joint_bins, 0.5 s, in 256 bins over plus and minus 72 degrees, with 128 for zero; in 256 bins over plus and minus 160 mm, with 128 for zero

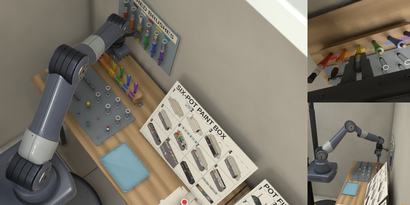R joints -22 53 59 0 68 24, 591 218 132, 0 0 -100, -3 -100 0, 12. Torso joints 510. Base. Camera 8 -443 1509, 37 27 -89, 74 -66 11

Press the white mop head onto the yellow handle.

128 128 128 128 128 128 61 128 128 128 128
